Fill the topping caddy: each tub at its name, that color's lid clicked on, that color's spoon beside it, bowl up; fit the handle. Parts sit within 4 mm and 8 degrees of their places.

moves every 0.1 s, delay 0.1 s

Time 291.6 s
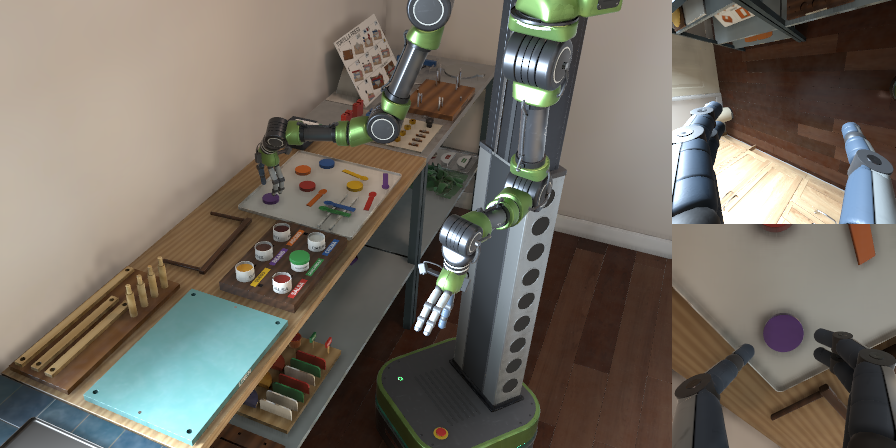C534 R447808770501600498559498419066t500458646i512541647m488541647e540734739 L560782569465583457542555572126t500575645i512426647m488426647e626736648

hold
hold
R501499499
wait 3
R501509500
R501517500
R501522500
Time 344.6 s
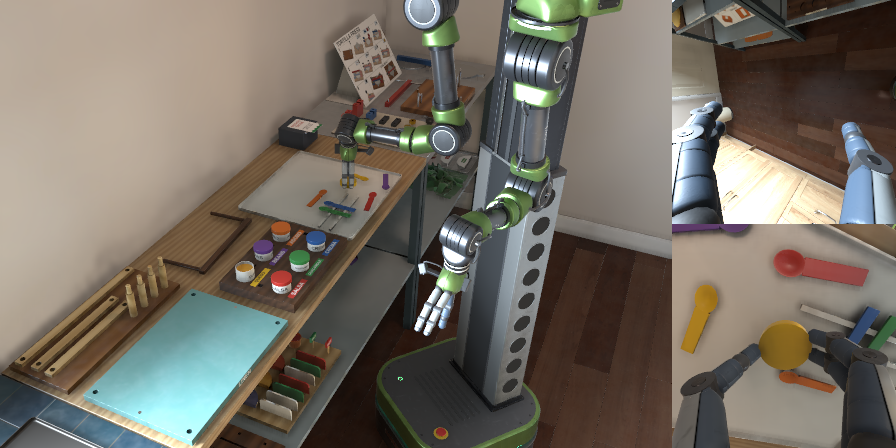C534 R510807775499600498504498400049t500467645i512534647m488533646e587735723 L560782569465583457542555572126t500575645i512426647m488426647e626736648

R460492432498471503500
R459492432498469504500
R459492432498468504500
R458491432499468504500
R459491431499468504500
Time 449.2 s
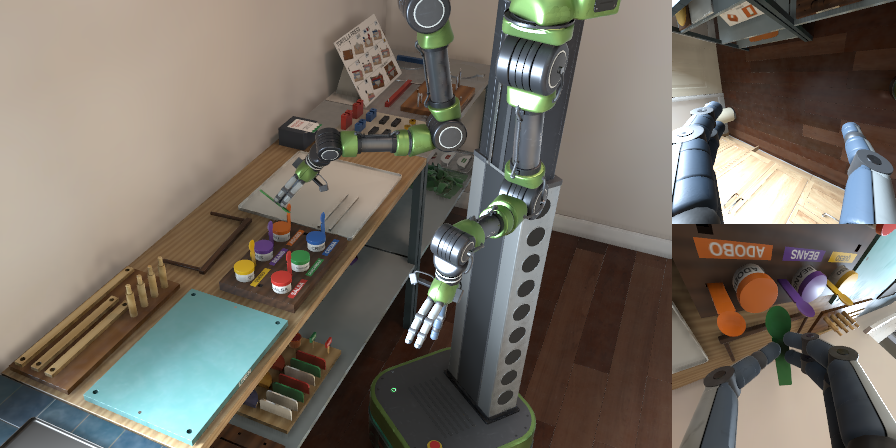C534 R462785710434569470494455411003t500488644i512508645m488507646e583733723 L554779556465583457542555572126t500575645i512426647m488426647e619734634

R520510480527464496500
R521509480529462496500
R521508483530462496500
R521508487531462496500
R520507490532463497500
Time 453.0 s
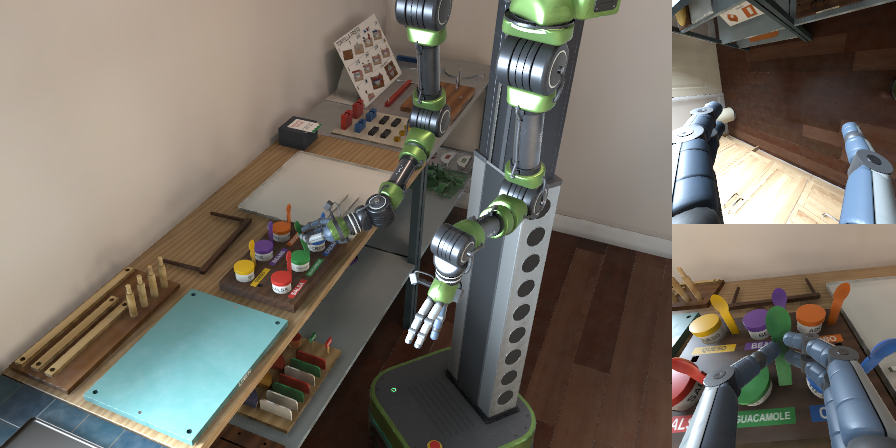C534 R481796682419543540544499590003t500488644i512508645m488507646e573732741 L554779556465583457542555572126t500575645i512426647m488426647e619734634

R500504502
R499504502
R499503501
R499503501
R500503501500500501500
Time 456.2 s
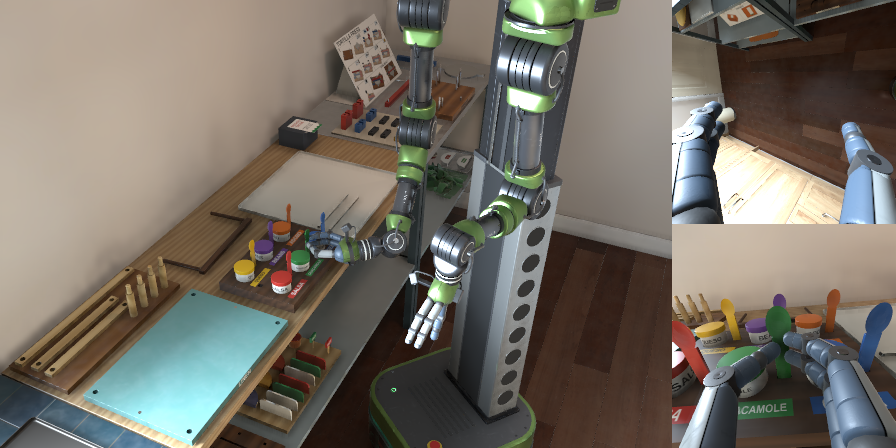C534 R486803680410509544544499590003t500488644i512508645m488507646e563735728 L554779556465583457542555572126t500575645i512426647m488426647e619734634

Rt500495501i500508501m500509500
Rt500493502i500508502m500509501
Rt500495501i500505501m500506501
R503499500t500494501i500506501m500507501
R509498497t500496500m500507501
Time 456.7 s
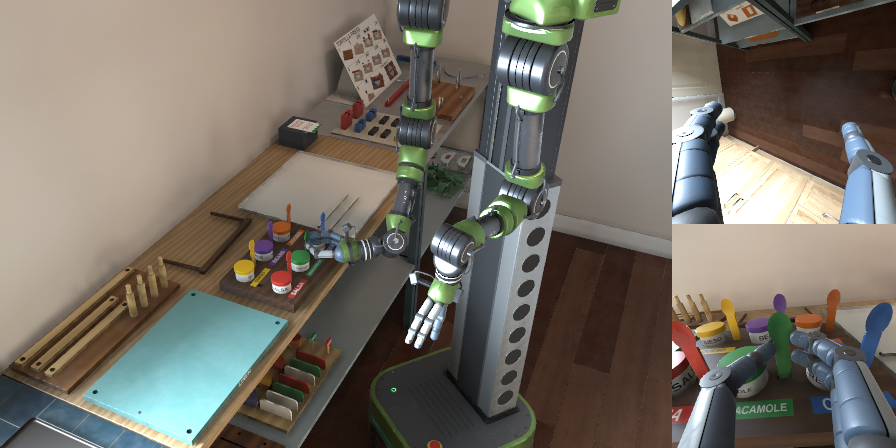C534 R486803680410509544544499590017t500482645i512516647m488515646e563735728 L554779556465583457542555572126t500575645i512426647m488426647e619734634

R514496494m500507500
R515494493m500503500
R513491494m500499500
R510487496
R507482497499500500500t500494500i500506499m500504500
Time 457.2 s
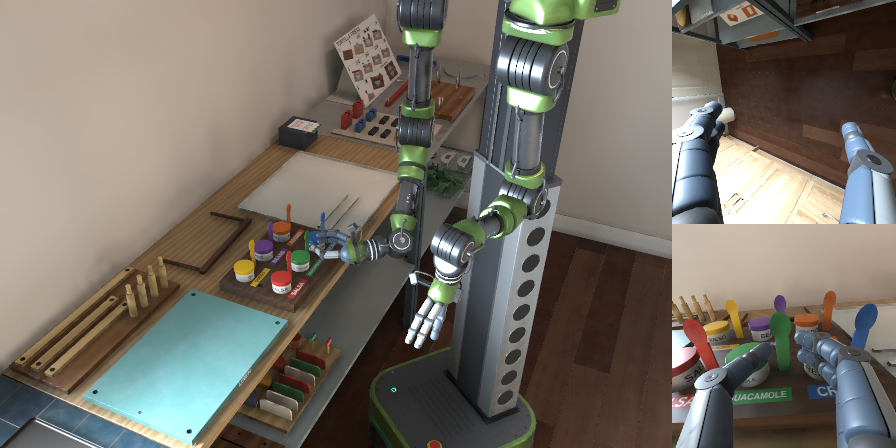C534 R491801678410509544544499590026t500479645i512520647m488522647e562735729 L554779556465583457542555572126t500575645i512426647m488426647e619734634

R504476498
R502475500497500501500
R501476501495501501500i500502500
R496477503491504500500
R487475505486510498500
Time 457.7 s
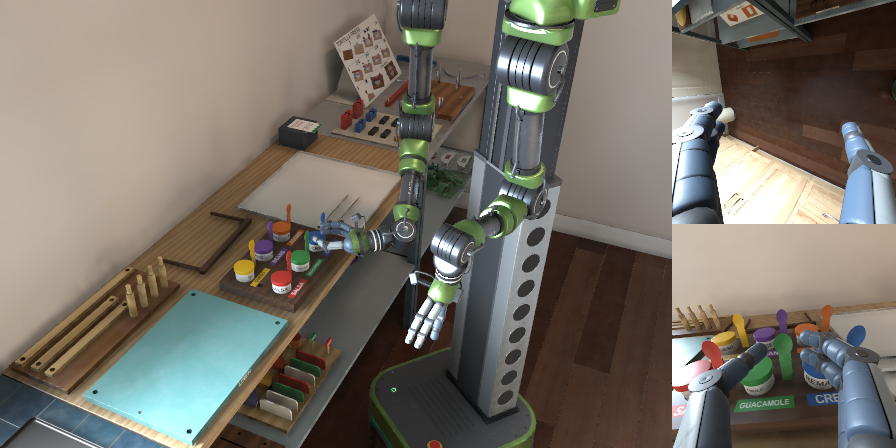C534 R492792677410510543544502590036t500473645i512526646m488526647e563734736 L554779556465583457542555572126t500575645i512426647m488426647e619734634

R475475509480517494500
R463479513475524490500
R453485516470528488500
R447490519468531487500
R443494522466531487500
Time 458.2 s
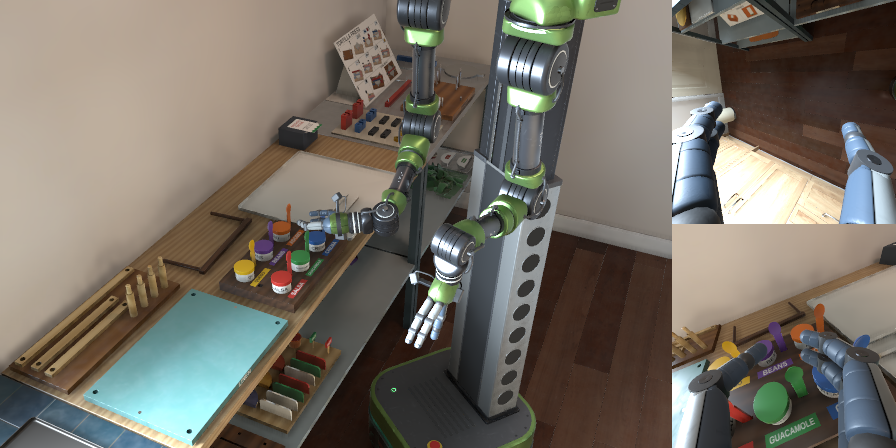C534 R481783681427534559567521571036t500473645i512526646m488526647e566734734 L554779556465583457542555572126t500575645i512426647m488426647e619734634

R440496524464530488500
R437497526462528490500
R434497528461527493500
R431497530461526494500
R429497532460524495500
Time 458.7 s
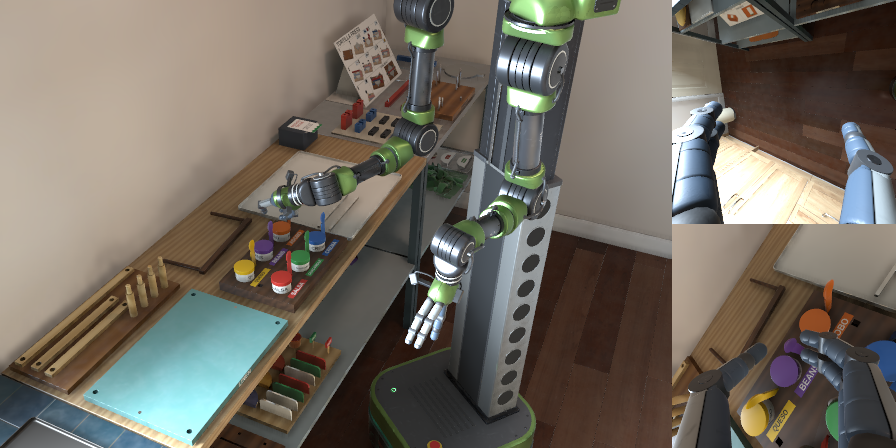C534 R455782691464577552593531519036t500473645i512526646m488526647e559735719 L554779556465583457542555572126t500575645i512426647m488426647e619734634

R430501532462522495500
R435509530464520495500
R445519526470516492500
R459531520478513489500
R473538513486508487500
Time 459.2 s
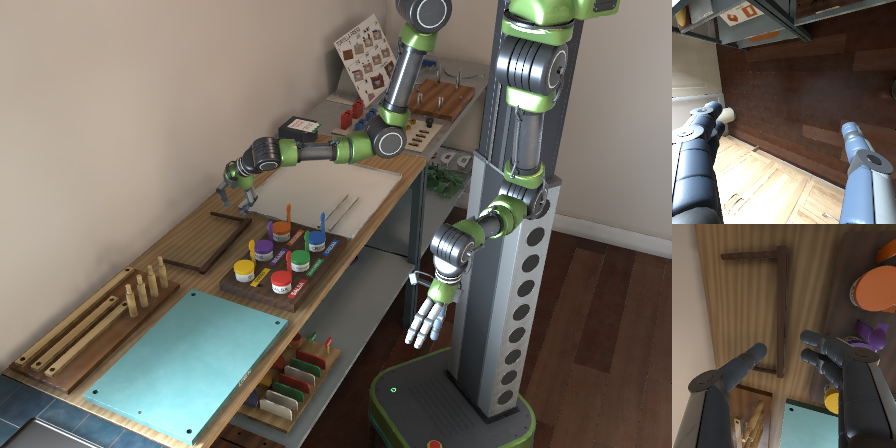C534 R424787704486599508594516470036t500473645i512526646m488526647e531731713 L554779556465583457542555572126t500575645i512426647m488426647e619734635

R486541506493505488500
R495538502498502491500
R500532500
R501523500500500499500
hold
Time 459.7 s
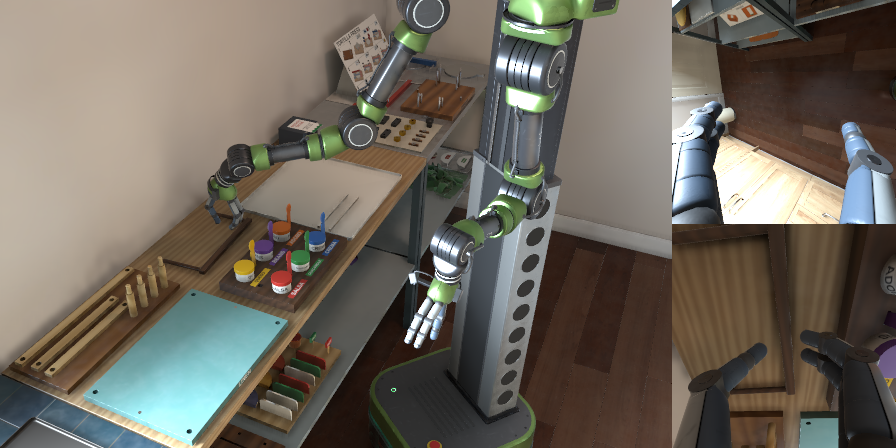C534 R419803706500600500593500463036t500473645i512526646m488526647e518725713 L554779556465583457542555572126t500575645i512426647m488426647e619733635

hold
hold
hold
hold
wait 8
R502507499
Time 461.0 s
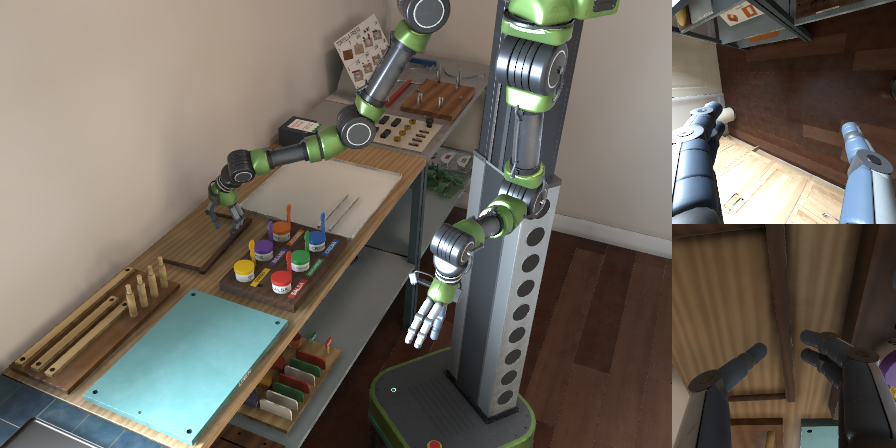C534 R419806706500600500593500463036t500473645i512526646m488526647e517725713 L554779556465583457542555572126t500575645i512426647m488426647e619734635

R502515499500501500500
R502522499
R501524500
R500522500
R501519500t500504500i500496500m500496500
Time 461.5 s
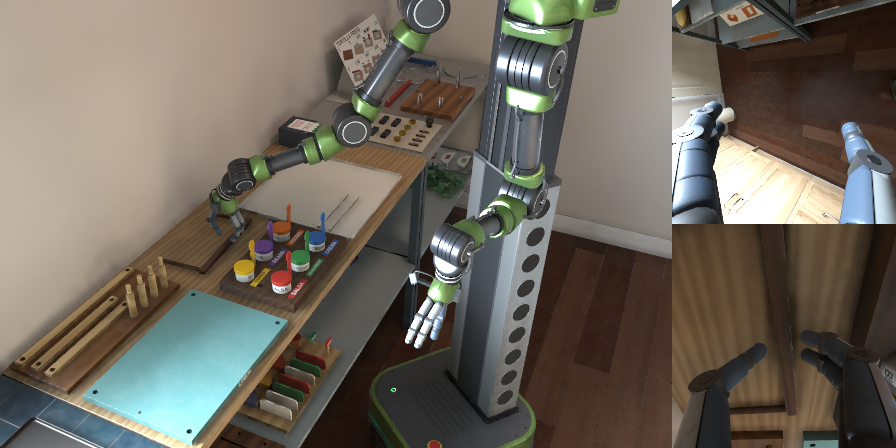C534 R419815706500600500593500462036t500473645i512526646m488526647e513722712 L554779556465583457542555572126t500575645i512426647m488426647e619734635

R501514500t500505500m500495500
R502511500i500496500m500495500
Rt500505500i500496500m500495500
R501502500t500505500i500496500m500495500
Rt500505500i500496500m500495500
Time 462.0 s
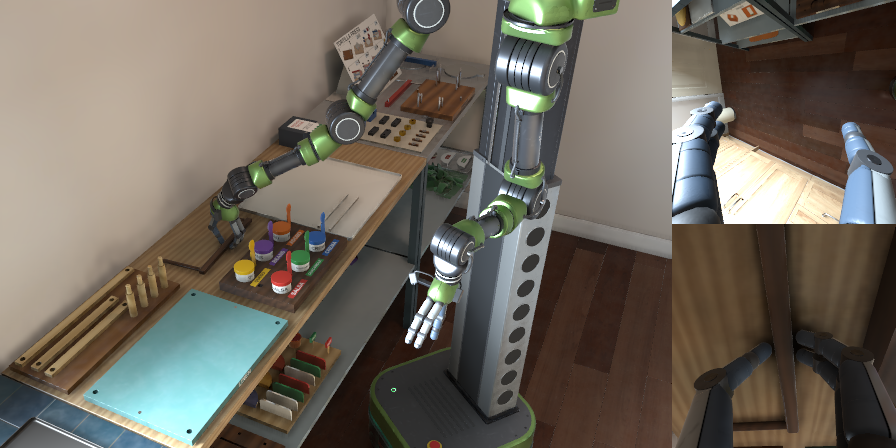C534 R419819706500600500593500462023t500480645i512520646m488519647e510720711 L554779556465583457542555572126t500575645i512426647m488426647e620733635

Rt500505500i500496500m500495500
Rt500505500i500496500m500495500
Rt500499500i500496500m500499500
Rt500501499i500499500m500498499
Rt500513495i500492497m500490496
Rt500525488i500484493m500481492
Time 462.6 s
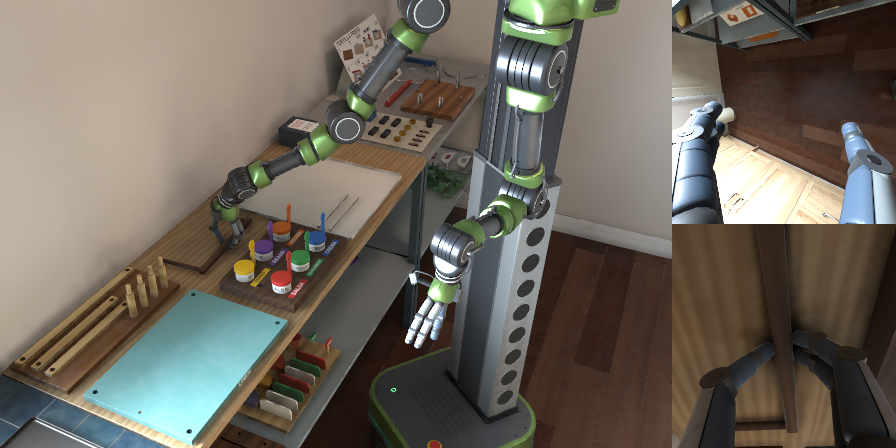C534 R419819706500600500593500462018t500482646i512516647m488516647e509720711 L554779556465583457542555572126t500575645i512426647m488426647e619734635

Rt500531483i500477490m500475489
Ri500477489m500475488
R501498501t500528485
R501493501t500527485
R501486501
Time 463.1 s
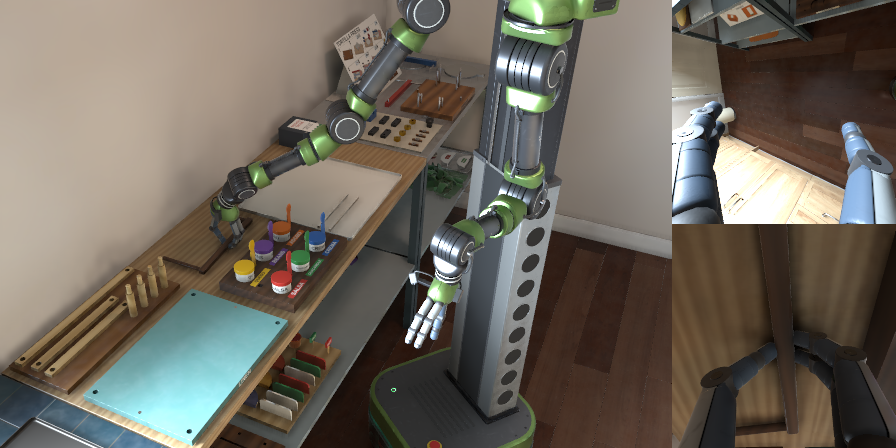C534 R419819706500600500593500462014t500485644i512516646m488516647e510720711 L554779556465583457542555572126t500575645i512426647m488426647e619734635

R501473500
R501460500
R502446500
R501438500500500501500
R502439500497503506500
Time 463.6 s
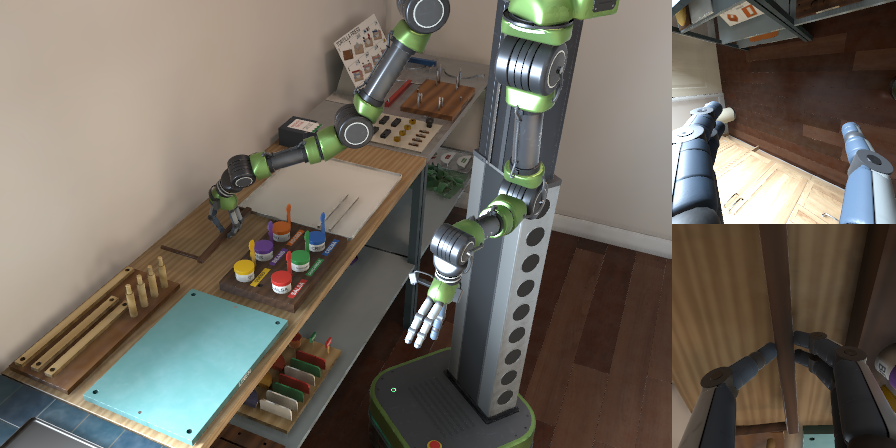C534 R419807706500600500593500462014t500485644i512516646m488516647e517725712 L554779556465583457542555572126t500575645i512426647m488426647e620733635

R502446500493508512500
R503456501488515515500
R503462502484520515500
R503468503481524513500
R503472502480525512500
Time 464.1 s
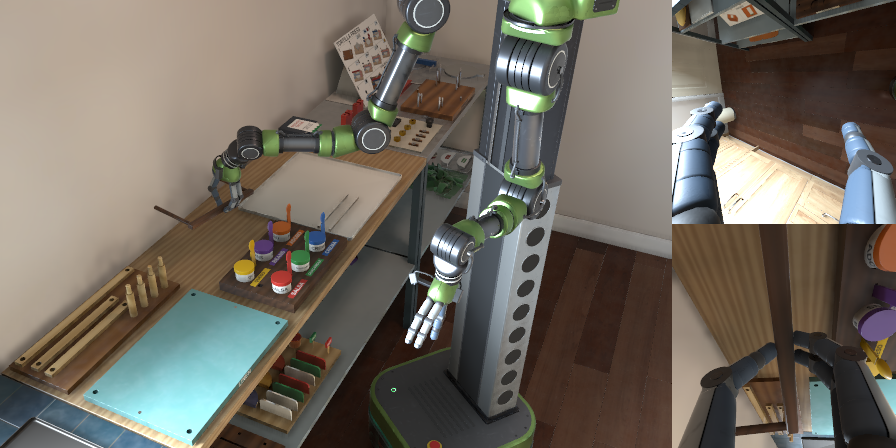C534 R419785706483598489585509448014t500485644i512516646m488516647e529730715 L554779556465583457542555572126t500575645i512426647m488426647e619734635

R502474502479525511500
R502475501479525511500
R502475501478525511500
R503475501478525510500
R503474500478524510500
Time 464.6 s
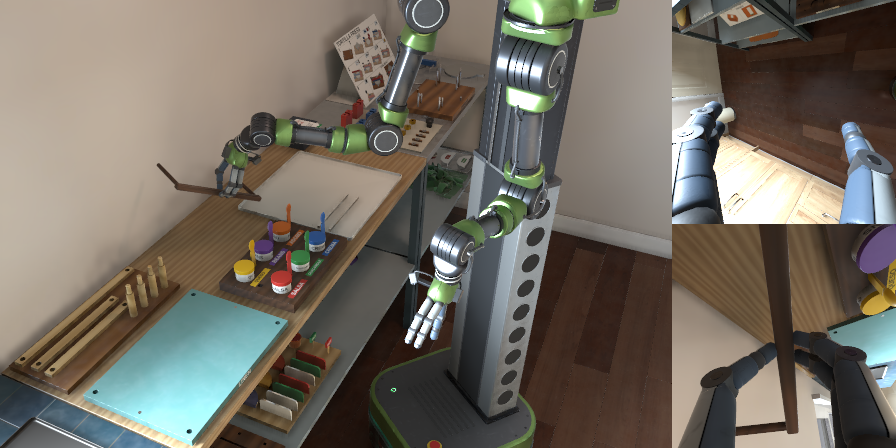C534 R419773706459586470558500419013t500485644i512516646m488516647e538733717 L554779556465583457542555572126t500575645i512426647m488426647e619734635

R504474500478524510500
R503474499478524511500
R504474498477524511500t500526486i500476488m500474488
R504474497478522510500
R505476496479520509500
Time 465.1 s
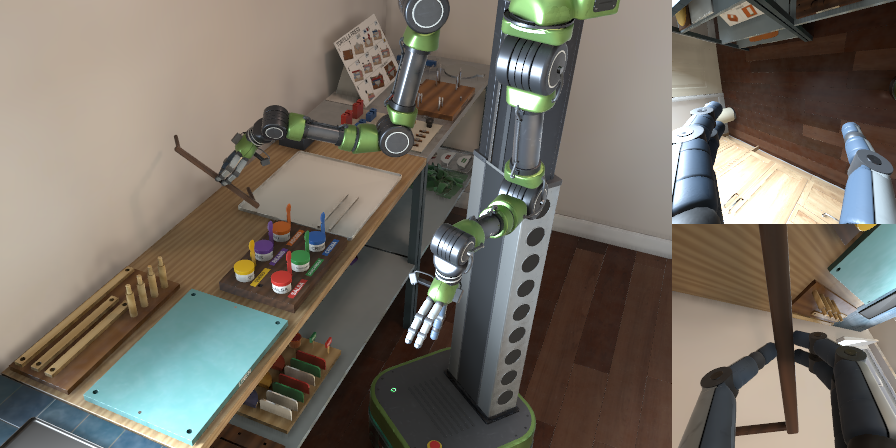C534 R420761705434566464527476407013t500485644i512516646m488516647e546734718 L554779556465583457542555572126t500575645i512426647m488426647e619734635

R505481495483516508500
R506486494486513506500
R508488492486512505500
R513490489484513505500
R519491486480516505500
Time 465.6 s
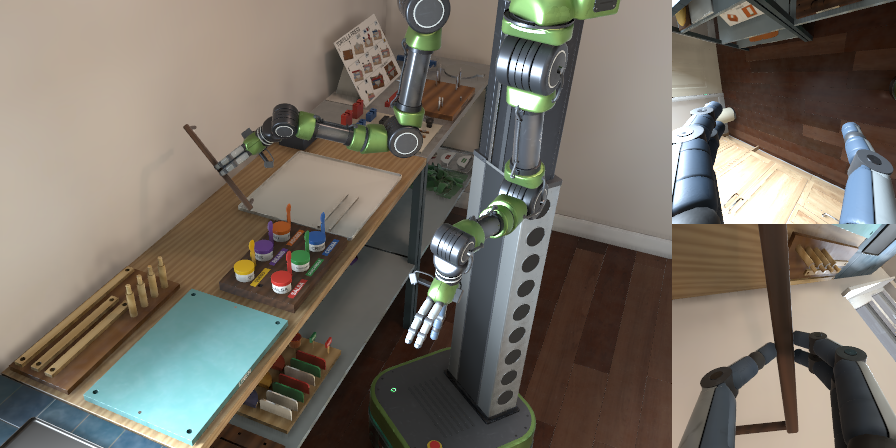C534 R421753703419549467508454412013t500485644i512516646m488516646e552735718 L554779556465583457542555572126t500575645i512426647m488426647e619734634

R525492483477519506500
R529493482475521506500
R531494481474521505500
R531494481474521505500
R531494480473522504500
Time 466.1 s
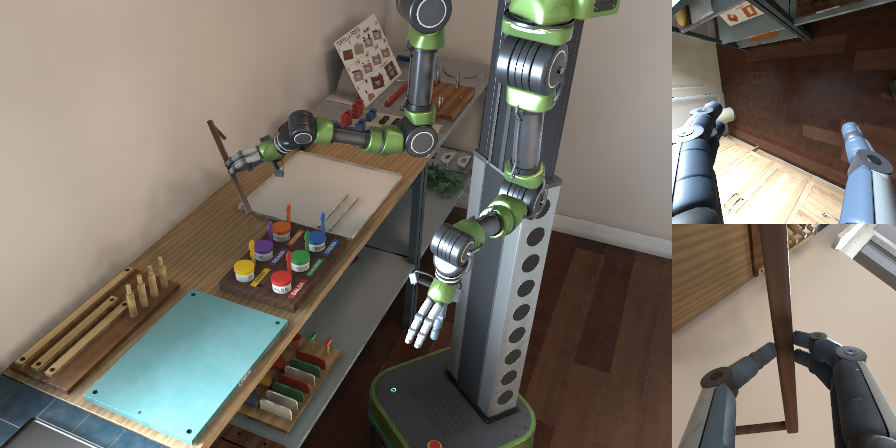C534 R433749695407531480489424436013t500485644i512516646m488516646e565735721 L554779556465583457542555572126t500575645i512426647m488426647e619734634

R532495480473522504500
R533497480474522504500
R534501481474523503500
R533505481475524502500
R530513482476525500500
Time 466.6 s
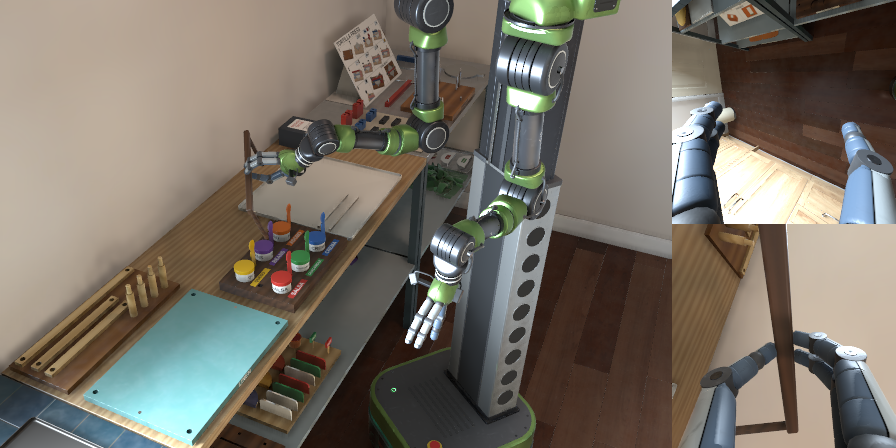C534 R445748687402522500479406472013t500485644i512516646m488516646e570735725 L554779556465583457542555572126t500575645i512426647m488426647e619734634

R525522484479526499500
R518533488483527497500
R512543491488526496500
R506552495494520495500
R503557498499512495500
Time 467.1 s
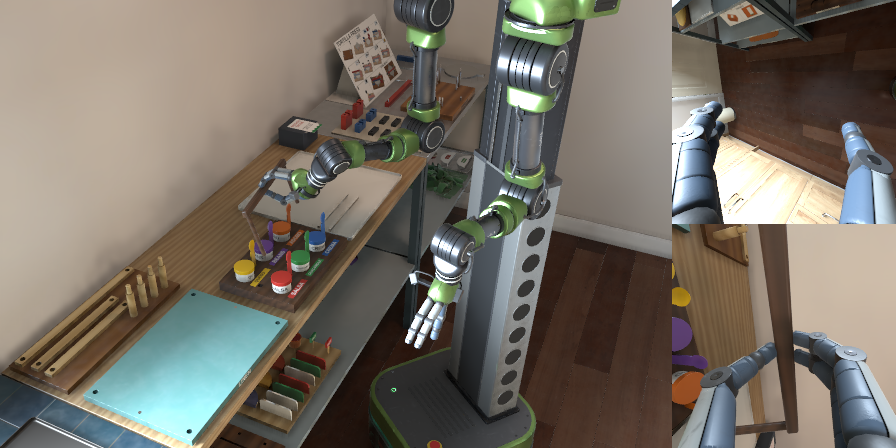C534 R455759682409528531474404510013t500485644i512516646m488516646e565735724 L554779556465583457542555572126t500575645i512426647m488426647e619734634

R502549501
R502536501
R502520501
hold
hold
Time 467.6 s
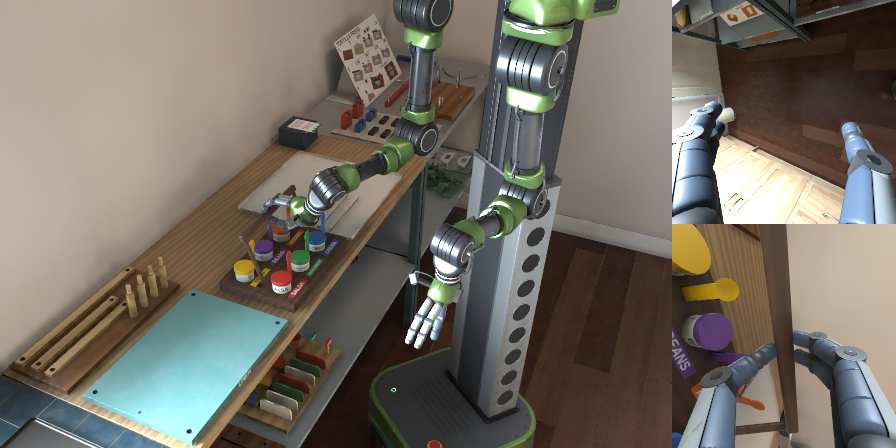C534 R456778681414532540471405513013t500485644i512516646m488516646e561735720 L554779556465583457542555572126t500575645i512426647m488426647e619734634

Rt500526487i500476488
hold
hold
hold
R501499501
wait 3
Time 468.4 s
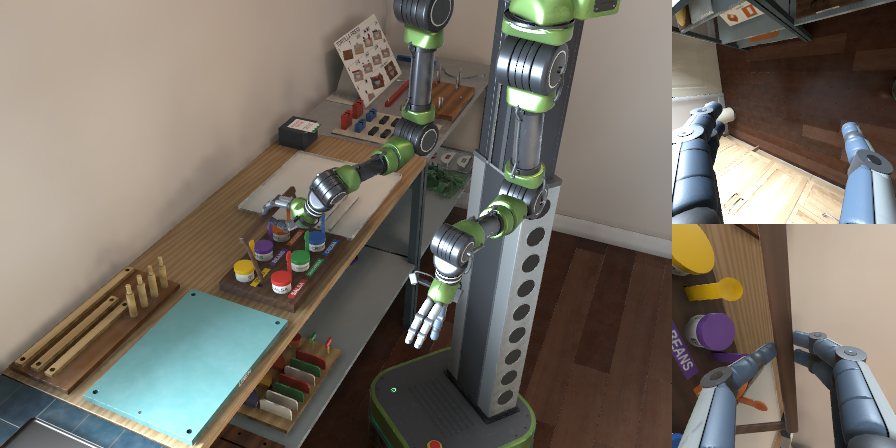C534 R456779681414532540471405513013t500485644i512516646m488515646e561735720 L554779556465583457542555572126t500575645i512426647m488426647e619734634

hold
R499503501500501499500
R498507502500501498500
R497510502500501497500
R498509502
R499507501
R500506502
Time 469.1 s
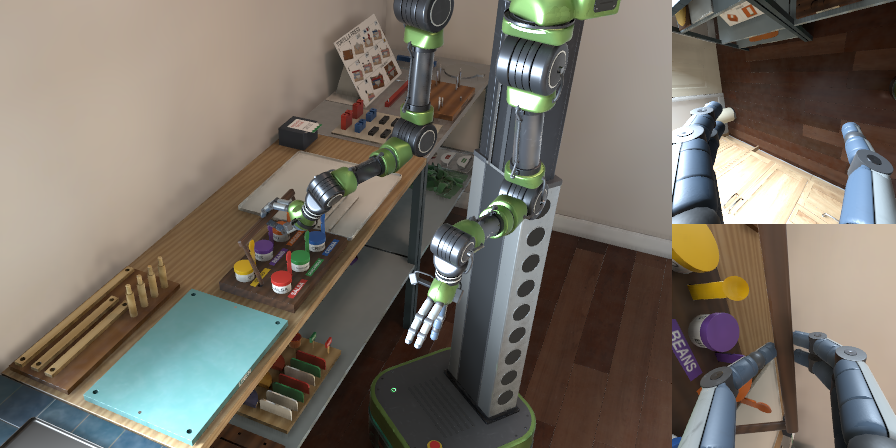C534 R455782681415535541468406514013t500485644i512516646m488515646e560735719 L554779556465583457542555572126t500575645i512426647m488426647e619734634

R498504502
R496503502
R494503501
R494503501
R494502502
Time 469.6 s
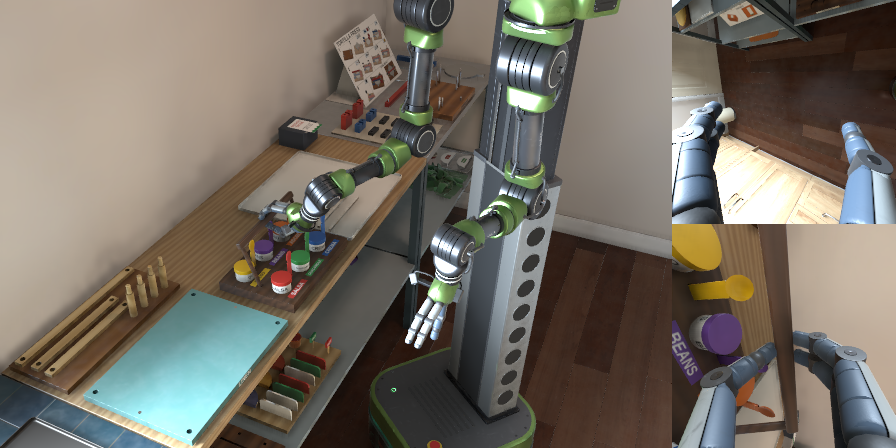C534 R453784682416535541468406514013t500485644i512516646m488515646e559735718 L554779556465583457542555572126t500575645i512426647m488426647e619734634

R496501503
R499501504
R501501504500500501500
R503500504501500502500t500525488m500474487
R505500503501500503500
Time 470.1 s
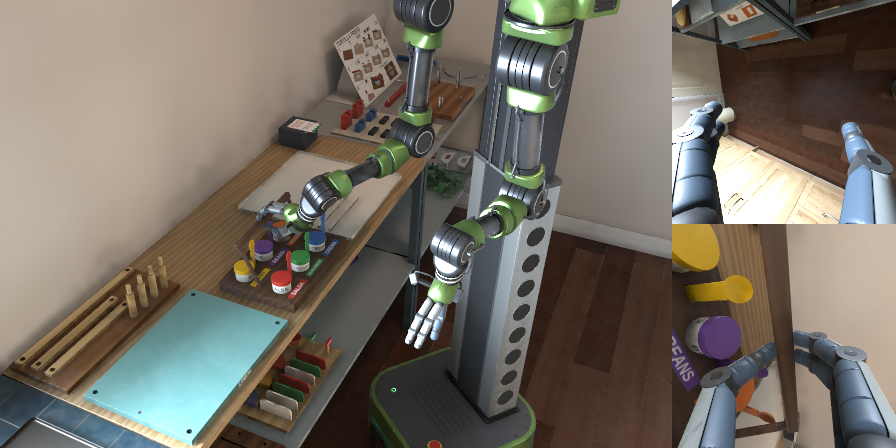C534 R452785683416535541468406514013t500485644i512516646m488516647e558735718 L554779556465583457542555572126t500575645i512426647m488426647e619734634

R506499500502500505500
R507499498502500506500
R509498496504500508500i500475487
R511498494505500509500
R514498493506500511500
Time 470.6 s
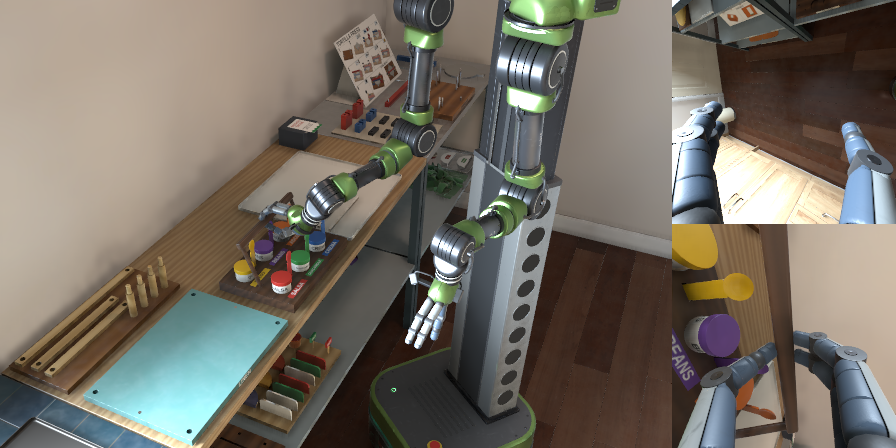C534 R454785682413527542475404511013t500485644i512516646m488516647e560735719 L554779556465583457542555572126t500575645i512426647m488426647e619734634

R516498492506500513500
R518499492506500514500
R518500492506499514500
R517501493506500512500
R515501494505500510500
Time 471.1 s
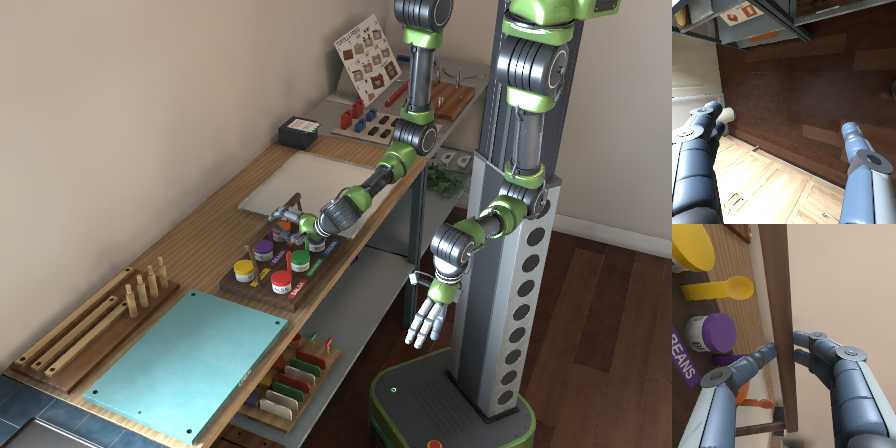C534 R461784679410508543492400503013t500485644i512516646m488516647e560735720 L554779556465583457542555572126t500575645i512426647m488426647e619734634

R512501496503500508500
R509502497502500505500
R505501499501500503500
hold
R501500501
